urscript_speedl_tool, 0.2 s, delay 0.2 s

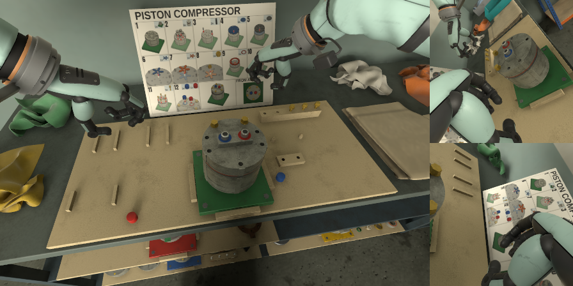R 114 267 378, 3 100 4, -84 0 54, 13, tips 14 22 90, 14 57 92, 5 37 62. L -149 237 217, 0 100 0, -89 0 -46, 15, tips 14 -20 91, 14 -58 91, 5 -37 62. Base. Head -1 37. Camera 460, 0 78 63, 100 0 0

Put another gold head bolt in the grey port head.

speedl(in_tool([-0.189, -0.026, 0.126, 0.01, 0.06, 0.96]), a=5) # right
rq_move(214) # right
set_thumb([0.000, 0.000, 0.000]) # right
set_index([0.000, 0.000, 0.000]) # right
set_middle([0.000, 0.000, 0.000]) # right
speedl(in_tool([0.000, 0.000, 0.000, 0.00, 0.00, 0.00]), a=5) # left
rq_move(208) # left
set_thumb([0.000, 0.000, 0.000]) # left
set_index([0.000, 0.000, 0.000]) # left
set_middle([0.000, 0.000, 0.000]) # left
set_base([0.000, 0.000, 0.00])
set_head([0.00, 0.00])
